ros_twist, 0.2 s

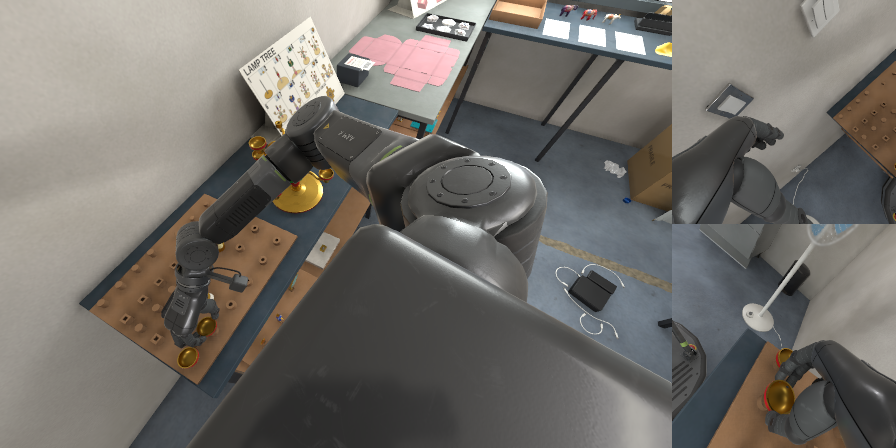R 350 -6 60, 0 0 -100, -14 99 0, 35, tips 15 21 124, 24 71 125, 6 71 125, -10 40 61, -21 40 55. L 445 243 541, -26 0 -97, -97 0 26, 96, tips 15 12 123, 21 -106 124, 4 -106 125, -13 -107 122, -28 -104 102. Base. Head -55 57. Camera 33 -56 698, 31 -45 -84, -82 -58 0

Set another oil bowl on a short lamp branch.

right_twist: {linear: {x: 0.000, y: 0.001, z: 0.079}, angular: {x: 0.00, y: 0.00, z: 0.00}}
right_gripper: {position: 0.020}
right_thumb: {thumb_x: 0.000, thumb_y: -0.034, thumb_z: 0.010}
right_index: {index_x: 0.001, index_y: 0.017, index_z: 0.000}
right_middle: {middle_x: 0.001, middle_y: 0.017, middle_z: 0.008}
right_ring: {ring_x: 0.000, ring_y: 0.000, ring_z: -0.009}
right_little: {little_x: -0.004, little_y: 0.003, little_z: -0.007}
left_twist: {linear: {x: 0.000, y: 0.000, z: 0.000}, angular: {x: 0.00, y: 0.00, z: 0.00}}
left_gripper: {position: 0.096}
left_thumb: {thumb_x: 0.000, thumb_y: 0.000, thumb_z: 0.000}
left_index: {index_x: 0.000, index_y: 0.000, index_z: 0.000}
left_middle: {middle_x: 0.000, middle_y: 0.000, middle_z: 0.000}
left_ring: {ring_x: 0.000, ring_y: 0.000, ring_z: 0.000}
left_little: {little_x: 0.000, little_y: 0.000, little_z: 0.000}
cmd_vel: {linear: {x: 0.000, y: 0.000}, angular: {z: 0.00}}
head: {pan: 0.00, tilt: 0.00}
